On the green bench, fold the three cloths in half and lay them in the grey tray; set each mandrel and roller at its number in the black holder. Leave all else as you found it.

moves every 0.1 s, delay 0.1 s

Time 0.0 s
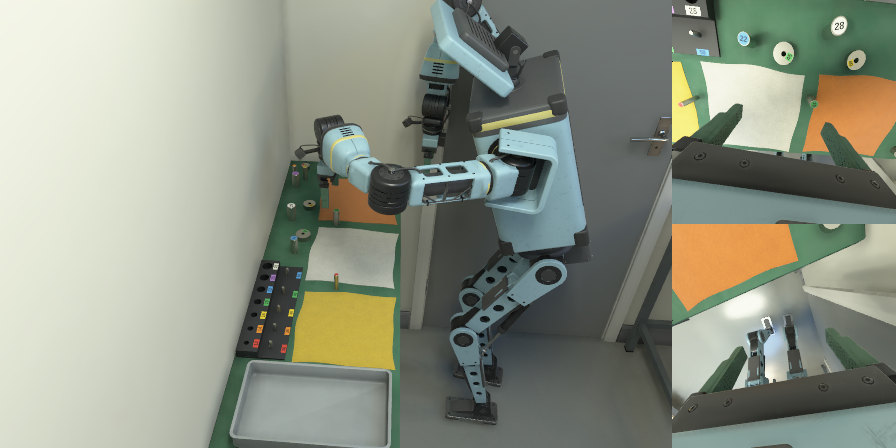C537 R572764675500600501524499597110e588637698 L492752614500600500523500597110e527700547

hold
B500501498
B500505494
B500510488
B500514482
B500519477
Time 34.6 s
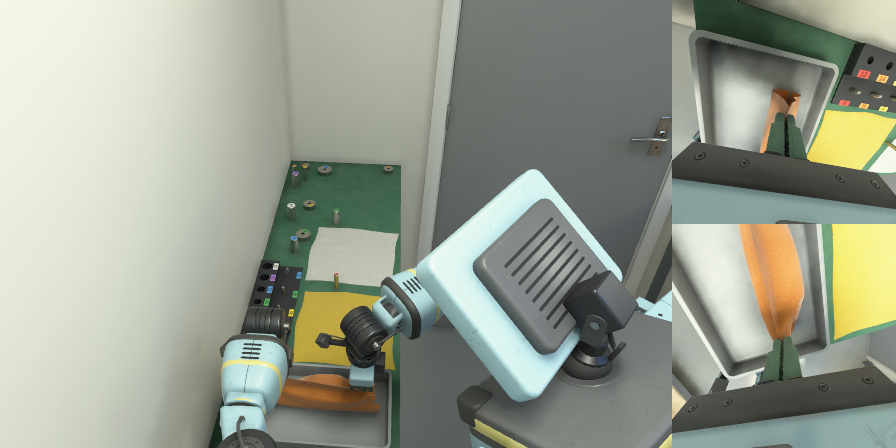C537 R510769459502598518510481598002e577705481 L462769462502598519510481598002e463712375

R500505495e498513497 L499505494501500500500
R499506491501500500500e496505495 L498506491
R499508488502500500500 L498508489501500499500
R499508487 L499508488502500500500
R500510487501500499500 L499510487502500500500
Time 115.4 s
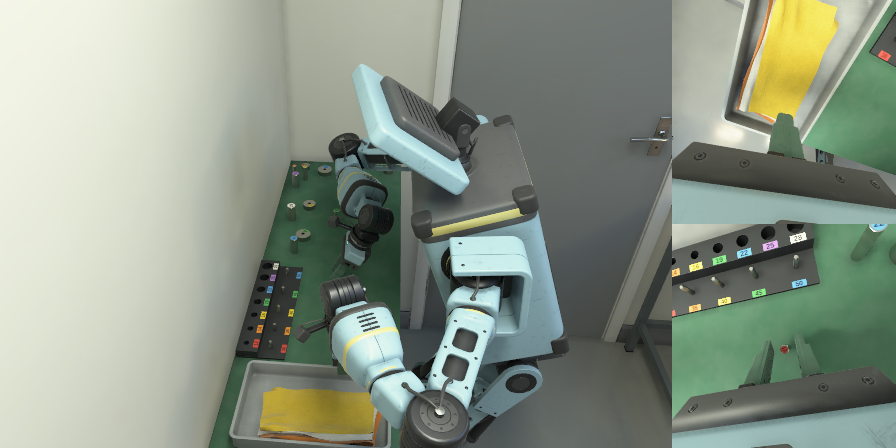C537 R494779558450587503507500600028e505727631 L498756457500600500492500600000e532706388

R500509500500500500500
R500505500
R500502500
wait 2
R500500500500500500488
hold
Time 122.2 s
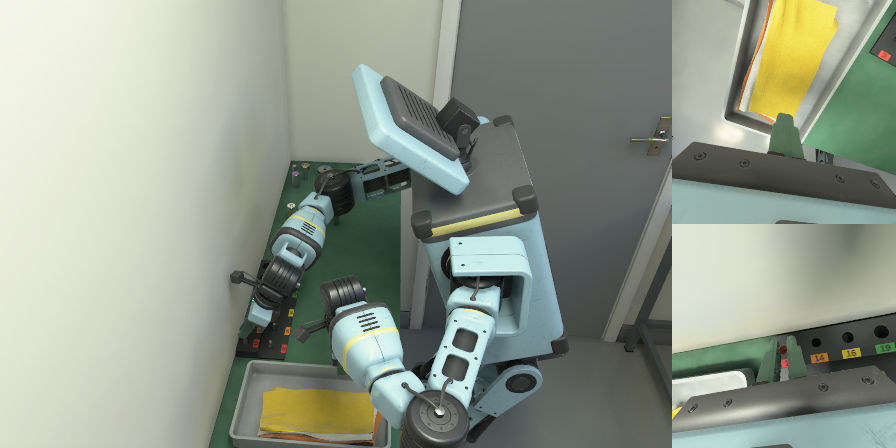C537 R437777505450587504507500600010e495721573 L498756457500600500492500600000e532706388

R500505500
R500505500
R500506500
R500505500
R500503500
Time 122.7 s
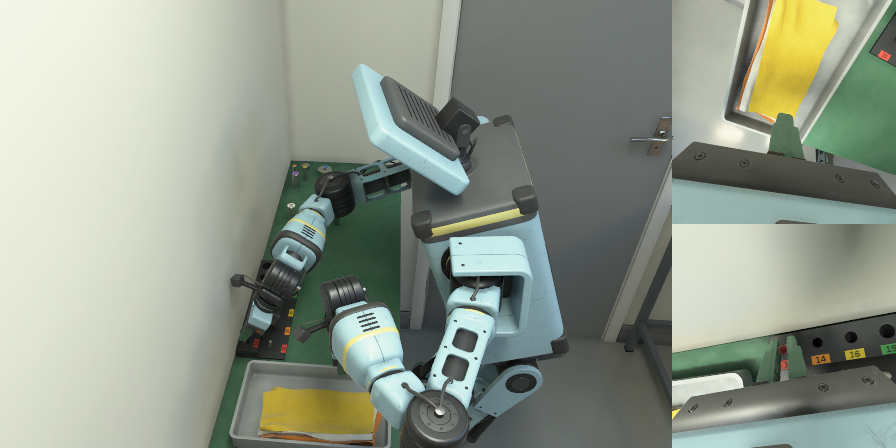C537 R437780505450587503507500600010e495722573 L498756457500600500492500600000e532706388

hold
hold
R500501500500500500510
hold
hold
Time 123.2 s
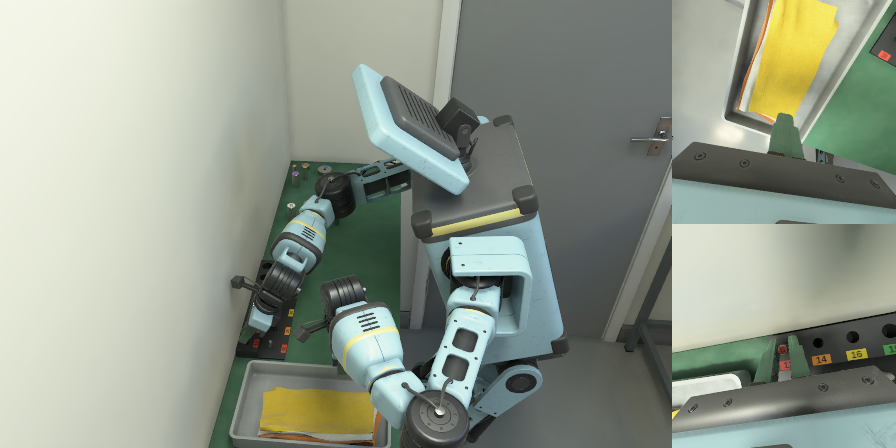C537 R437781505450587504507500600020e495722573 L498756457500600500492500600000e532706388

hold
hold
hold
R500494500
R501488500
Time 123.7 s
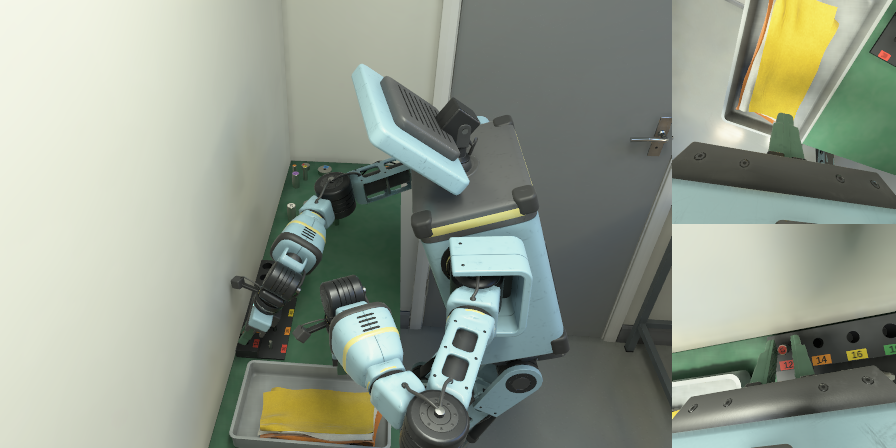C537 R437780505450587504507500600020e495723573 L498756457500600500492500600000e532706388

R502484501
R505484504e498496507
R509484510
R511486517500500500503
R512489526
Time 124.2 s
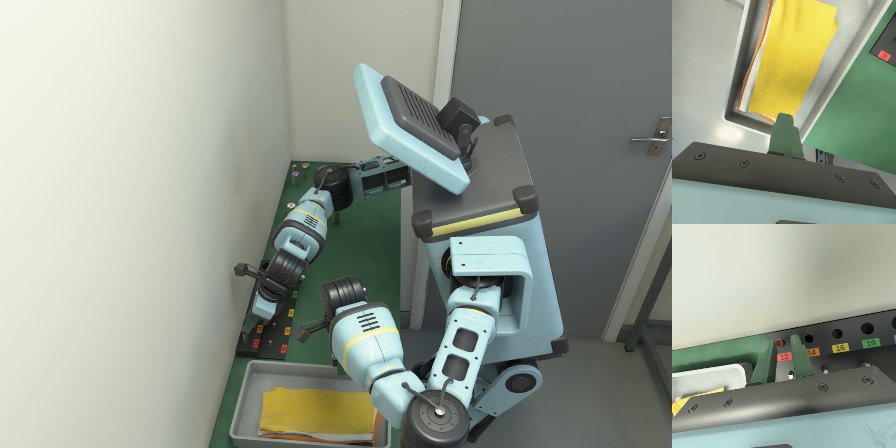C537 R441771509450587503507500600023e494719580 L498756457500600500492500600000e532706388

R512493535
R511498543
R510500548501500500504
R509501549
R508500549
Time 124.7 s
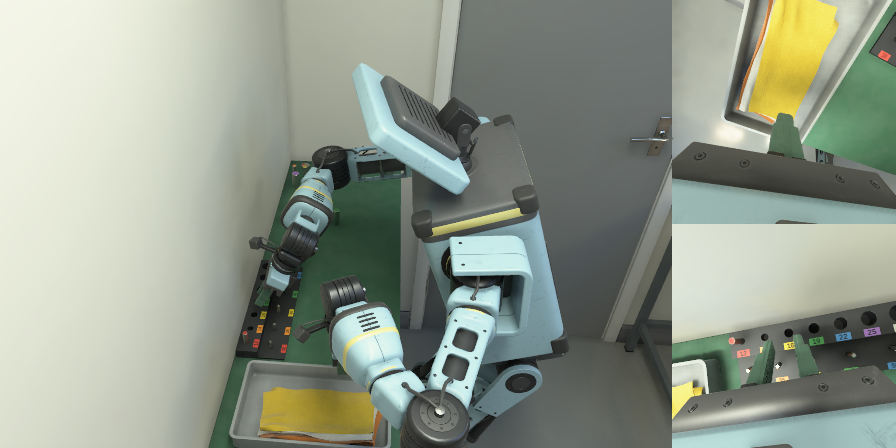C537 R447769530449586504507500600027e493718599 L498756457500600500492500600000e533706388

R508500549
R509501550500500499505
R509501550
R509500549
R508500549
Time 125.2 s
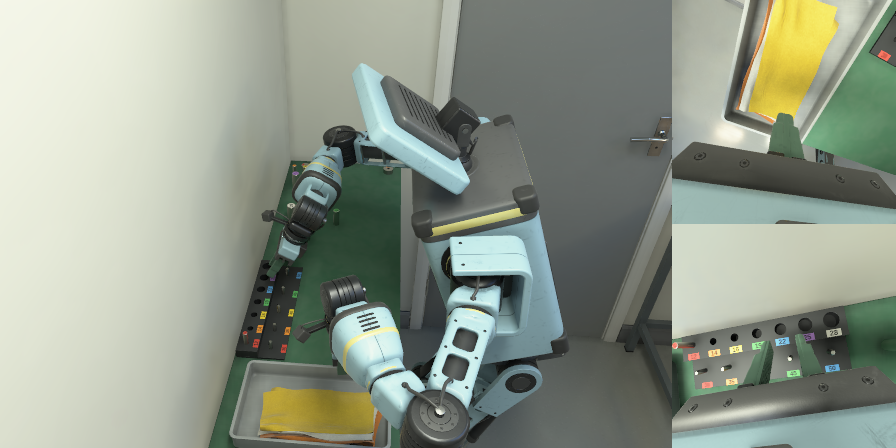C537 R453769560450587503507500600032e503716631 L498756457500600500492500600000e533706388

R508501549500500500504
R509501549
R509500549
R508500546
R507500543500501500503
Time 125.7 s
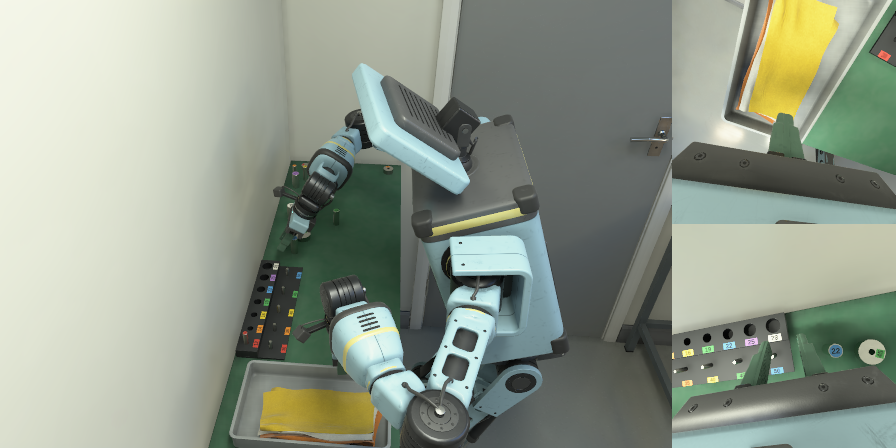C537 R458769586450587503507500600036e520715653 L498756457500600500492500600000e533706388

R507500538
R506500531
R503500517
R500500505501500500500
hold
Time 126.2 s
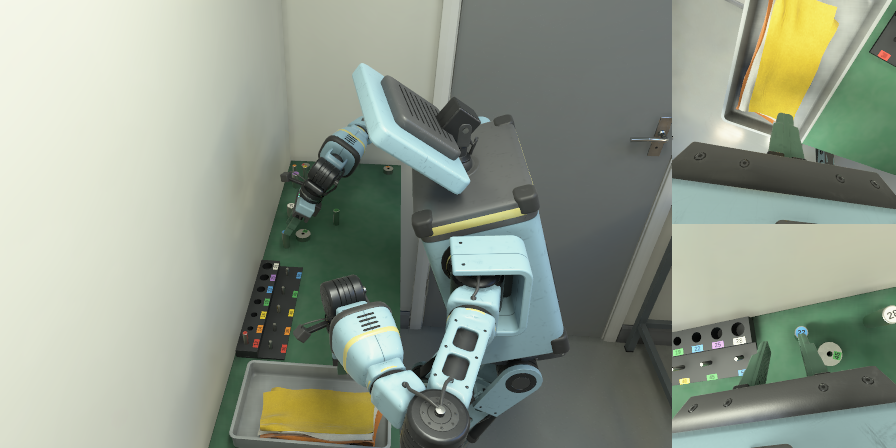C537 R461769599450587503507500600039e530713661 L499756457500600500492500600000e533706388

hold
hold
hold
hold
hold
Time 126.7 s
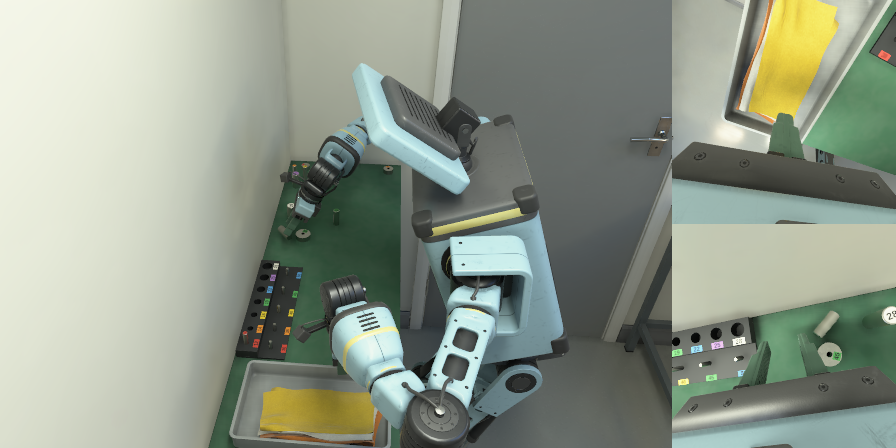C537 R461769599450587504507500600039e530713661 L498756457500600500492500600000e532706388

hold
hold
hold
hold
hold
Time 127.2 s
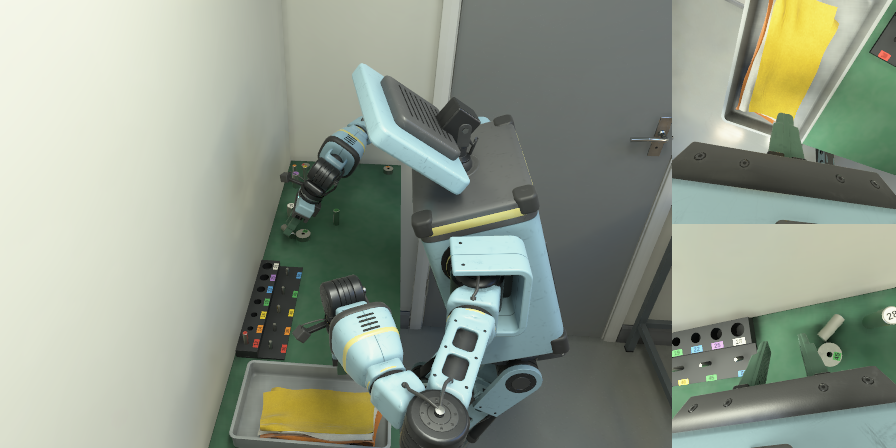C537 R461769599450587504507500600039e530713661 L498756457500600500492500600000e532706388

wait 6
R504504508500500500504
R508507516500501500512
R511509520
R512510522500501500508
R512512523501501500500
